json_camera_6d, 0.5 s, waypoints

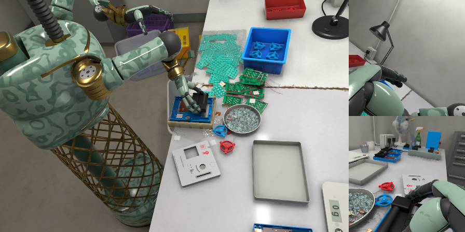R 91 -56 954, 74 54 39, -22 75 -62, 77, tips 13 -7 104, 18 83 106, 4 83 105. L -52 -285 807, 65 67 -36, -76 59 -26, 81, tips 13 10 103, 18 -89 104, 3 -89 105. Camera 1544, -17 -61 -77
{"right": {"position": [0.091, -0.056, 0.954], "rotation": [0.633, -0.377, -0.676, -0.217, 0.752, -0.623], "gripper": 0.077, "thumb": [0.013, -0.007, 0.104], "index": [0.018, 0.083, 0.106], "middle": [0.004, 0.083, 0.105]}, "left": {"position": [-0.052, -0.285, 0.807], "rotation": [-0.038, -0.445, -0.895, -0.763, 0.591, -0.262], "gripper": 0.081, "thumb": [0.013, 0.010, 0.103], "index": [0.018, -0.089, 0.104], "middle": [0.003, -0.089, 0.105]}}

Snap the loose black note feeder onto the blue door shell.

{"right": {"position": [0.093, -0.055, 0.955], "rotation": [0.634, -0.375, -0.676, -0.216, 0.754, -0.621], "gripper": 0.062, "thumb": [0.016, 0.040, 0.102], "index": [0.017, 0.052, 0.106], "middle": [0.004, 0.063, 0.103]}, "left": {"position": [-0.052, -0.285, 0.807], "rotation": [-0.038, -0.445, -0.895, -0.762, 0.592, -0.262], "gripper": 0.081, "thumb": [0.013, 0.010, 0.103], "index": [0.018, -0.089, 0.104], "middle": [0.003, -0.089, 0.105]}}
